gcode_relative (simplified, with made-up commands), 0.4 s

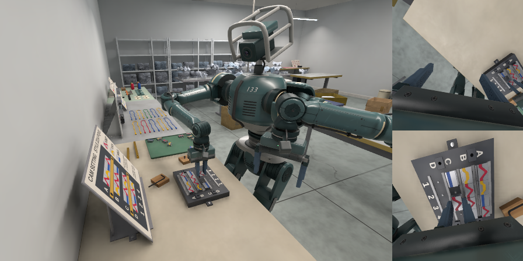R 351 23 71, 0 -1 -100, 99 -17 0, 21. L 297 350 232, 0 0 -100, 39 -92 0, 110. Base. Camera 752 634 574, -49 -79 -38, -85 53 0

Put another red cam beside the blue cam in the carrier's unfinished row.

T1 G91 G1 X-0.8 Y11.6 Z-8.6 A-0.1 B0.1 C-0.5 S12.3
